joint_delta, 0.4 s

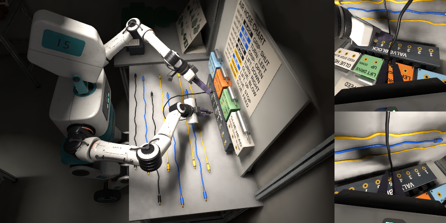R joints 102 22 -110 91 -126 44 -78, 658 -1 68, 70 32 -64, -2 90 43, 13. L joints 117 29 -107 92 -104 48 -96, 658 52 199, 71 -30 -63, 1 91 -42, 14. Torso joints 247. Base. Camera 374 -655 1037, 6 58 -82, 100 -10 0

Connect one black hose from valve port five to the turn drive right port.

R495488499458520478466487 L484488507451529489451486 B500500500
